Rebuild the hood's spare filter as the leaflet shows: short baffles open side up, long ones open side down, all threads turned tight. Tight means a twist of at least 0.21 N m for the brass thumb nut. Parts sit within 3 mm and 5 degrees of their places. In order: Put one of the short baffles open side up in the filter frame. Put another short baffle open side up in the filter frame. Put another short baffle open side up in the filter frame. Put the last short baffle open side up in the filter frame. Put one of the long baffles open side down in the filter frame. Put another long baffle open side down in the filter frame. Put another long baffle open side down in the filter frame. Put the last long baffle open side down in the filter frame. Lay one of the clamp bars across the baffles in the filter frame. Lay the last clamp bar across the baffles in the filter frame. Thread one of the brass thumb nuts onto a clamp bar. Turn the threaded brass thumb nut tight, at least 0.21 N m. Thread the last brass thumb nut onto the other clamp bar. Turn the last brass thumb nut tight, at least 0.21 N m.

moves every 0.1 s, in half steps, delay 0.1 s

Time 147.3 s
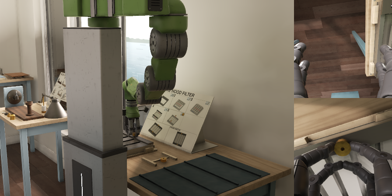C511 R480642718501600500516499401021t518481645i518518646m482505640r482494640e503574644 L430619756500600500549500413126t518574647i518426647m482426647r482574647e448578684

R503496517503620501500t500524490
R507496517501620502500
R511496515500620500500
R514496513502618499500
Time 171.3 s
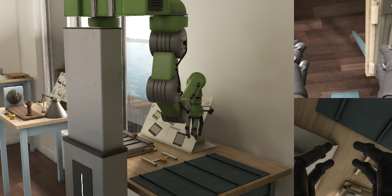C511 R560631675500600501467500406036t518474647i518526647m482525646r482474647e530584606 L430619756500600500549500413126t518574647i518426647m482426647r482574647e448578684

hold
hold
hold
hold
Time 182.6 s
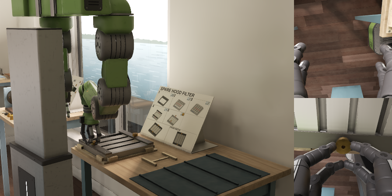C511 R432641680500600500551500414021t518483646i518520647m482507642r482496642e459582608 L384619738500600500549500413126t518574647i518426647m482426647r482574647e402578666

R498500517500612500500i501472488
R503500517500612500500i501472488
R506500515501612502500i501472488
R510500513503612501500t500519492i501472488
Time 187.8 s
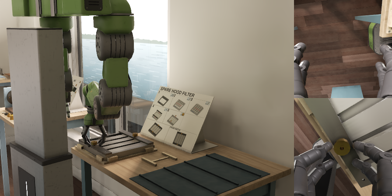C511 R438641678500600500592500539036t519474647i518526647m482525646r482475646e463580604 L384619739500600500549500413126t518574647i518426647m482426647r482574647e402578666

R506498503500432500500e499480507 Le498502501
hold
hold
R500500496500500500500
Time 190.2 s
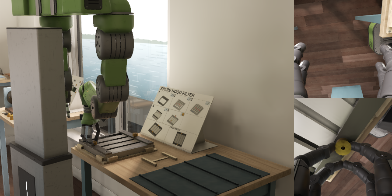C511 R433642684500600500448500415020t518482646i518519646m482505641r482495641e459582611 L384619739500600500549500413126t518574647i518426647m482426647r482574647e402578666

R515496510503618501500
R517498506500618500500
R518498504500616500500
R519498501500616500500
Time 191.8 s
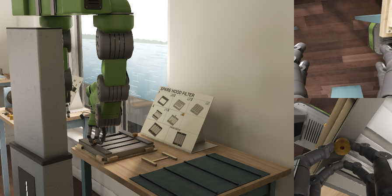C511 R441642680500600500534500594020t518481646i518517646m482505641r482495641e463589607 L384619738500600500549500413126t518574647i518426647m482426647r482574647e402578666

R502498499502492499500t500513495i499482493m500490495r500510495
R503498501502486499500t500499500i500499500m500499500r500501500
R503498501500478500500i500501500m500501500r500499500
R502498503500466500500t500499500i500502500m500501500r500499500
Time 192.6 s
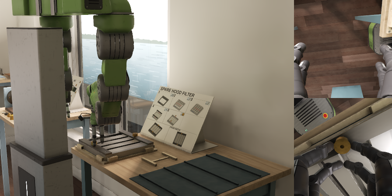C511 R441642684500600500460500592030t519477647i518522646m482510642r482490642e462587610 L384619739500600500549500413126t518574647i518426647m482426647r482574647e402578666

R487498514502380499500t500498500i500504500m500514504r500486504
R484498509502380499500i500501500
R483498503500382500500m500505501r500495501
R482498501500382500500r500497501
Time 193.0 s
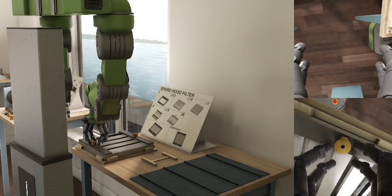C511 R438642686500600500404500527036t519474647i518526647m482523646r482477646e461584612 L384619739500600500549500413126t518574647i518426647m482426647r482574647e402578666

R483498498500380500500m500502500
R483498494500380500500
R483498489500380500500r500499500
R485498485502382499500
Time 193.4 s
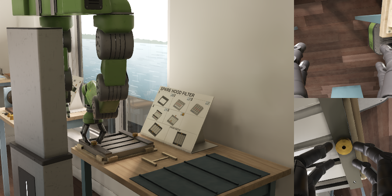C511 R434642686500600500419500441035t519475647i518526647m482525646r482475647e459582613 L384619739500600500549500413126t518574647i518426647m482426647r482574647e402578666

R489500481502382499500
R492500482500382500500
R496498480500380500500
R500498479500380500500
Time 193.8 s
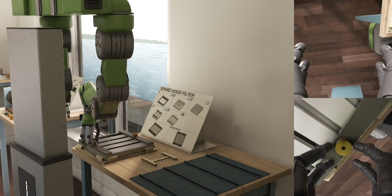C511 R432642682500600500494500400035t519475647i518526647m482525646r482475647e459582609 L384619738500600500549500413126t518574647i518426647m482426647r482574647e402578666

R504498479500380500500
R507498480500382500500
R511500483500382500500
R513500486500382500500
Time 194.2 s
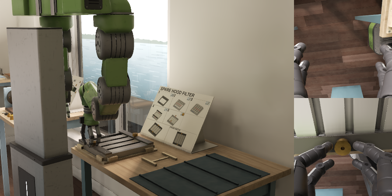C511 R434642679500600500574500433035t519475647i518526647m482525646r482475647e460582606 L384619738500600500549500413126t518574647i518426647m482426647r482574647e402578666

R517500489500382500500
R519498494502382499500
R520500498502382499500
R517500502499380498500
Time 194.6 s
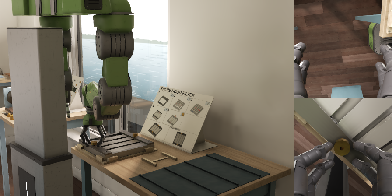C511 R437642678500600501599500515035t519475647i518526647m482525646r482475647e462581604 L384619738500600500549500413126t518574647i518426647m482426647r482574647e402578666

R516498505499380498500
R513498507500388500500
R506498503500432500500
R503498501500476500500
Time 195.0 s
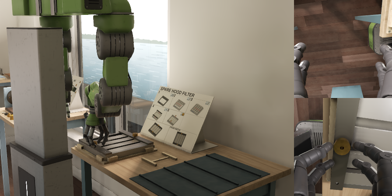C511 R440642679500600500562500578035t519475647i518526647m482525646r482475647e463578605 L384619739500600500549500413126t518574647i518426647m482426647r482574647e402578666

hold
hold
R500498496502508499500t500503500i500497500m500498500r500503500
R500498496502514499500t500509500i500492500m500492500r500508500
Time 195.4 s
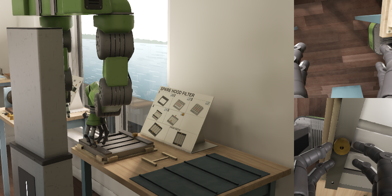C511 R440642679500600500563500578034t519475647i518525646m482525646r482475647e463579605 L384619739500600500549500413126t518574647i518426647m482426647r482574647e402578666

R497498495500522500500t500506500i500494500m500494500r500506500
R495500496500534500500t500506497i500491497m500491497r500509497
R492500493500566500500t500514494i500481492m500482493r500519492
R488498491501598502500t500523489i500470485m500472486r500529485
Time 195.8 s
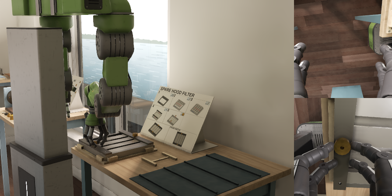C511 R439642678500600500583500556023t518480646i518519645m482514644r482486644e463580605 L384619738500600500549500413126t518574647i518426647m482426647r482574647e402578666

R484498493501614502500t500523489i500470485m500475487r500525486
R482498496500616500500t500526488i500468484m500481490r500518490
R482496501500618500500t500525489
R484496504500618500500m500482491r500517491
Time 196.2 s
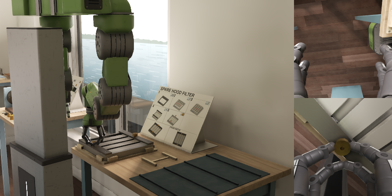C511 R435642677500600500596500474021t518481645i518518645m482505641r482495640e461582605 L384619738500600500549500413126t518574647i518426647m482426647r482574647e402578666

R486498508502618499500
R488498511502616499500
R492496514500616500500
R494496515501618502500
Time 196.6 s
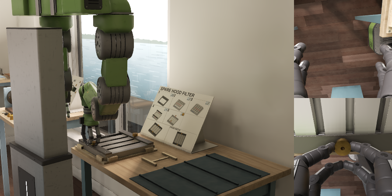C511 R432642680500600500542499409021t518482646i518518645m482505641r482495640e459583608 L384619738500600500549500413126t518574647i518426647m482426647r482574647e402578666

R498498517503618501500
R503498517502616499500
R506498515500616500500
R511498515500618500500
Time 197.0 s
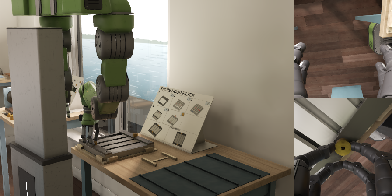C511 R432642684500600500457500410021t518482645i518519646m482505641r482495640e459583611 L384619738500600500549500413126t518574647i518426647m482426647r482574647e402578666

R512498514500618500500t501523490i499466483
R515498510502616499500
R517498506502616499500
R520498503500616500500
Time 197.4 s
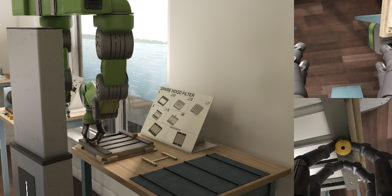C511 R435642686500600500403500475021t519482646i518519646m482505641r482495640e460583613 L384619738500600500549500413126t518574647i518426647m482426647r482574647e402578666

R520498498500618500500
R519498494502618499500
R517498490502616499500
R517498489500616500500
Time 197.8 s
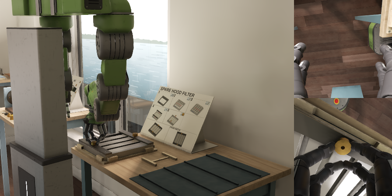C511 R439642685500600500419500558021t519482646i518519646m482505641r482495640e461585611 L384619738500600500549500413126t518574647i518426647m482426647r482574647e402578666

R513498486500618500500
R509498483500618500500
R505498481500618500500
R504498482500608500500
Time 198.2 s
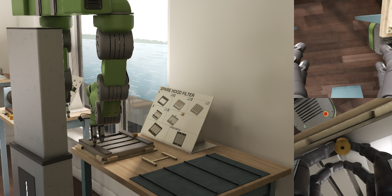C511 R441642682500600500493500600021t519481646i518518646m482505641r482495640e463588608 L384619738500600500549500413126t518574647i518426647m482426647r482574647e402578666

R500498488500568500500
R502498495500526500500
hold
hold
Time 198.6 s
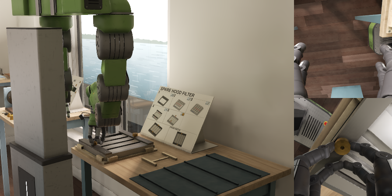C511 R441642681500600500524500597021t519481646i518518646m482505641r482495640e463589607 L384619738500600500549500413126t518574647i518426647m482426647r482574647e402578666

R502498499502492499500t500519492i500474488m500486493r500514493
R503498501502484499500t500507498i500491497m500495498r500505498
R502498503500476500500t500499500i500501500m500501500r500499500
R502498503500466500500t500499500i500501500m500501500r500499500
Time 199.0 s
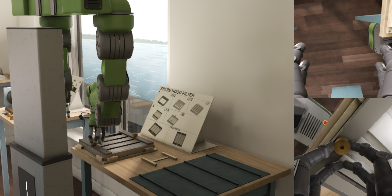C511 R441642681500600500514500599023t519480647i518519646m482506642r482494641e463589608 L384619738500600500549500413126t518574647i518426647m482426647r482574647e402578666

R502500508500434500500t500499500i500502500m500502500r500498500
R500500512500402500500t500499500i500502500m500502500r500498500
R494498515500386500500t500496499i500505500m500508501r500492501
R489498513500384500500t499495499i500506500m500512503r500488503
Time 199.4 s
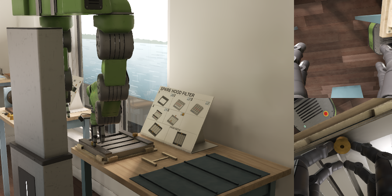C511 R441642684500600500452500588029t519477647i518522646m482509642r482491641e462586610 L384619739500600500549500413126t518574647i518426647m482426647r482574647e402578666

R487498510500384500500t499497500i500504500m500513504r500487504
R485498506500384500500m500511503r500489504
R483498503501384502500m500507502
R481500499501382502500t500501500r500496501
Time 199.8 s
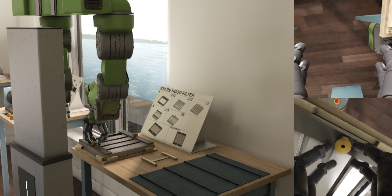C511 R437642686500600500402500520036t518474647i518526646m482523646r482477646e460584613 L384619739500600500549500413126t518574647i518426647m482426647r482574647e402578666

R482498496502382499500m500502501
R484498493502384499500r500498501
R484498488500386500500
R485498485500384500500m500501500
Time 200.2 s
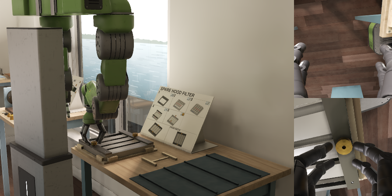C511 R434642686500600500422500438035t518475647i518526646m482525647r482475647e459583612 L384619739500600500549500413126t518574647i518426647m482426647r482574647e402578666

R489498483500384500500
R494500481500384500500
R497500479500384500500
R500498479500384500500
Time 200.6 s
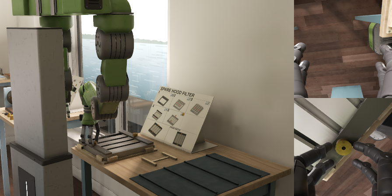C511 R432642682500600500497500400035t518475647i518526646m482526647r482474647e459583610 L384619739500600500549500413126t518574647i518426647m482426647r482574647e402578666

R504498479502384499500
R507500480500384500500
R511500483500384500500
R514500488500384500500
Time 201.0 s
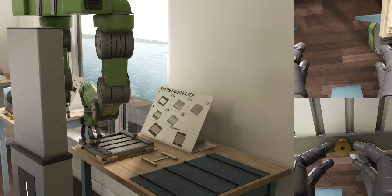C511 R434642678500600500575500433035t518475647i518526646m482526647r482474647e460583606 L384619738500600500549500413126t518574647i518426647m482426647r482574647e402578666

R516498491500384500500
R517498493500384500500
R519500496502384499500
R519500501502384499500
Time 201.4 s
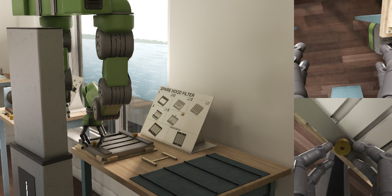C511 R437642678500600500599500514035t518475647i518526646m482526647r482474647e462582604 L384619739500600500549500413126t518574647i518426647m482426647r482574647e402578666

R516498505500384500500
R513498507500392500500
R509498504500432500500
hold
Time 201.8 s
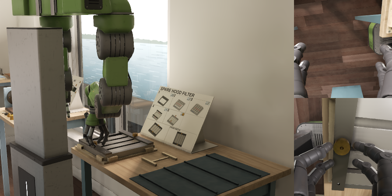C511 R440642679500600500565500576035t518475647i518526646m482526647r482474647e463579605 L384619739500600500549500413126t518574647i518426647m482426647r482574647e402578666

R499500498502496499500
R498500497
hold
R501498497500502500500t500503500i500498501m500497500r500504500
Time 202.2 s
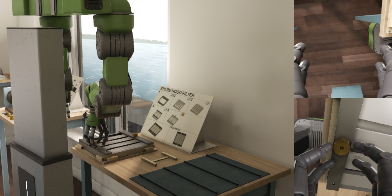C511 R440642679500600501564500577035t518475647i518526646m482526647r482474647e463579605 L384619738500600500549500413126t518574647i518426647m482426647r482574647e402578666

R501498497500508500500t500509500i500493501m500492500r500509500
R498498497500514500500t500511500i500489500m500489500r500511499
R497498495500522500500t500505498i500492497m500492498r500508497
R497498495500534500500t500512494i500483492m500484493r500517492
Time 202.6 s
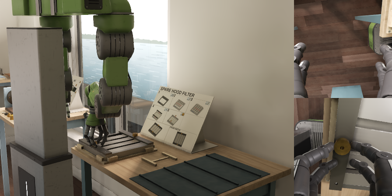C511 R440642679500600500571500571024t518480648i518520647m482517646r482484646e463580605 L384619738500600500549500413126t518574647i518426647m482426647r482574647e402578666

R493500492500566500500t500520489i500472485m500475486r500526486
R486498492500598500500t500523489i500471485m500475486r500525486
R483496494500614500500t500526489i500469485m500480490r500519490
R483496498502618499500
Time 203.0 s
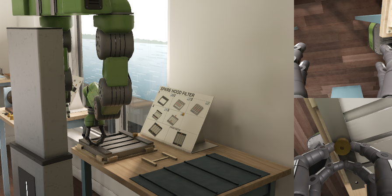C511 R437642677500600500599500514021t518481646i518518645m482506641r482496640e462582604 L384619738500600500549500413126t518574647i518426647m482426647r482574647e402578666

R483496503502616499500m500482491
R485496506501618502500t501524489m500482490
R487496510501618502500e492496514 Le498502501
R489498513502618499500
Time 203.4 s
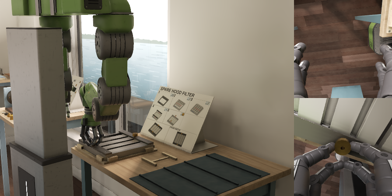C511 R433642678500600500574500433021t518482646i518518645m482506641r482495641e460582606 L384619738500600500549500413126t518574647i518426647m482426647r482574647e402578666

R493498516502616499500
R495496516502618499500
R501496518500618500500
R505496518501618502500
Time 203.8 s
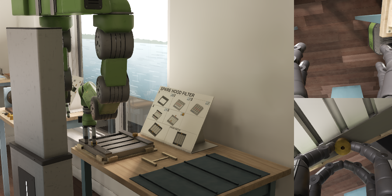C511 R432642682500600500496500400021t518482646i518518645m482506641r482495641e459582610 L384619738500600500549500413126t518574647i518426647m482426647r482574647e402578666

R509498516502618499500
R511498515502618499500i500467483
R514496513500616500500
R517496509500616500500
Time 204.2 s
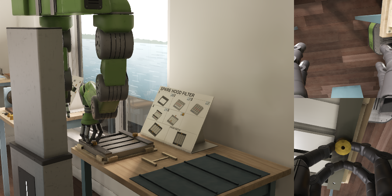C511 R434642685500600500421500439021t519482646i518519646m482506641r482495641e459582612 L384619738500600500549500413126t518574647i518426647m482426647r482574647e402578666

R519498505502618499500
R519496501502618499500
R520496498500618500500
R519498494500616500500
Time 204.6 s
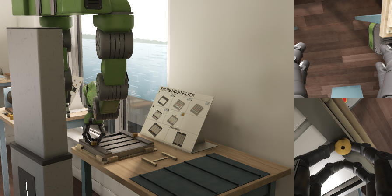C511 R437642686500600500403500523021t519482646i518519646m482506641r482495641e461584612 L384619739500600500549500413126t518574647i518426647m482426647r482574647e402578666

R517498490500616500500
R514496488500616500500
R512496484500616500500
R508498482500616500500
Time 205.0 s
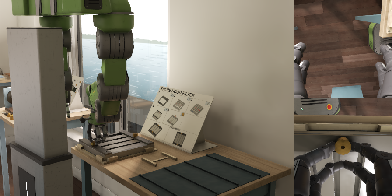C511 R441642684500600500454500589021t519482646i518518646m482506641r482495641e462587610 L384619738500600500549500413126t518574647i518426647m482426647r482574647e402578666

R504498482500618500500
R499496482500610500500
R499496489500570500500
hold
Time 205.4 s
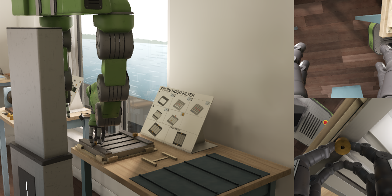C511 R441642681500600500526500597021t519482646i518518645m482506641r482495641e463589607 L384619738500600500549500413126t518574647i518426647m482426647r482574647e402578667

hold
hold
R501496502502492499500t500513495i500483493m500490495r500510495
R501496502502484499500t500501500i500499500m500499500r500501500
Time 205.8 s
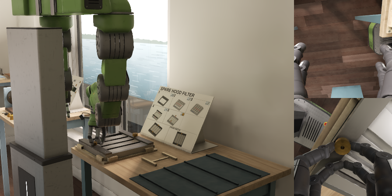C511 R441642681500600500525500597021t519481646i518518646m482506641r482495641e463589607 L384619738500600500549500413126t518574647i518426647m482426647r482574647e402578667

R501498502500478500500t500499500i500501500m500501500r500499500
R502498503500466500500t500499500i500502500m500501500r500499500
R500498509500432500500t500499500i500502500m500502500r500498500
R498498513500400500500t500499499i500502500m500502500r500498500
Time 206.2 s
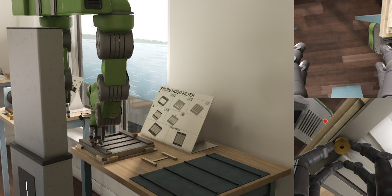C511 R441642682500600500495500600027t519478647i518521646m482508642r482493642e463588608 L384619739500600500549500413126t518574647i518426647m482426647r482574647e402578667

R494498515500384500500t500496499i500506500m500511502r500488502
R491498512500382500500t500495499m500513503r500486503
R487500510500382500500t500497500i500503500m500513503r500486504
R483498507500380500500m500509503r500491503
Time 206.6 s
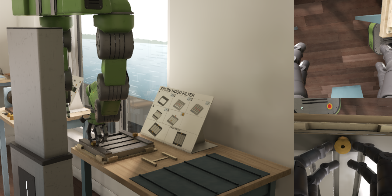C511 R439642686500600500420500560036t519474646i518526646m482519645r482481644e461585612 L384619739500600500549500413126t518574647i518426647m482426647r482574647e402578667

R481498504500380500500r500494502
R482498501500382500500m500503501
R484498495501382502500i500500501
R483498491501380502500
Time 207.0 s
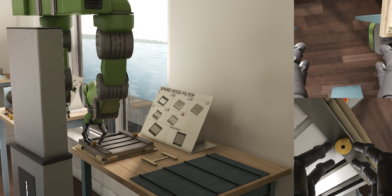C511 R435642686500600500403500475036t519474646i518525646m482525646r482475646e460583613 L384619739500600500549500413126t518574647i518426647m482426647r482574647e402578666

R484498488502380499500m500501500
R487498484502382499500
R489500481500382500500
R492498482500382500500
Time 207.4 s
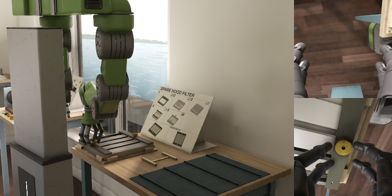C511 R432642684500600500458500409036t519474646i518526647m482525646r482475646e459583611 L384619738500600500549500413126t518574647i518426647m482426647r482574647e402578666

R496498481500382500500
R502500478500380500500
R506500478502380499500
R508500482502382499500
